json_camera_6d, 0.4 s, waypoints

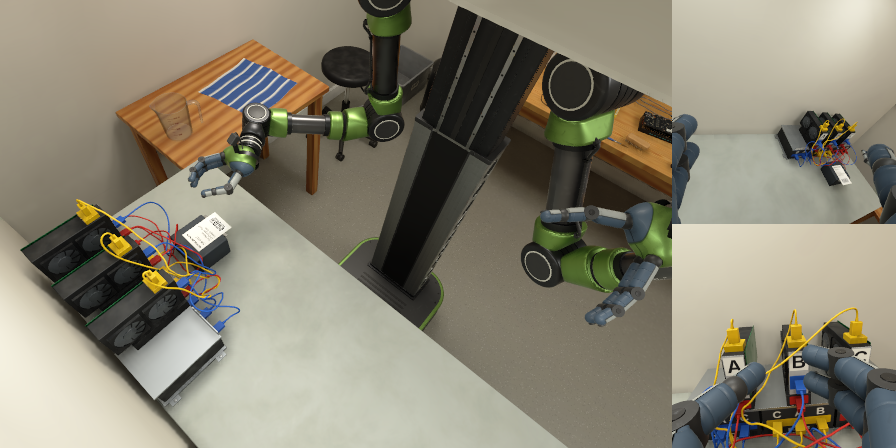R -318 -90 958, -71 59 -38, -70 -65 30, 28, tips 0 -23 146, 12 22 147, -12 22 147. L 329 56 556, -93 36 3, -35 -92 17, 126, tips 0 75 145, 12 -74 147, -12 -74 147. Base. Camera 1934, 7 -55 -83
{"right": {"position": [-0.318, -0.090, 0.958], "rotation": [0.071, -0.482, -0.873, -0.702, -0.646, 0.300], "gripper": 0.028, "thumb": [0.000, -0.023, 0.146], "index": [0.012, 0.022, 0.147], "middle": [-0.012, 0.022, 0.147]}, "left": {"position": [0.329, 0.056, 0.556], "rotation": [-0.089, -0.148, -0.985, -0.355, -0.919, 0.170], "gripper": 0.126, "thumb": [0.000, 0.075, 0.145], "index": [0.012, -0.074, 0.147], "middle": [-0.012, -0.074, 0.147]}, "base": [0.000, 0.000, 0.000]}

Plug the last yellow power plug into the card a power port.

{"done": true}
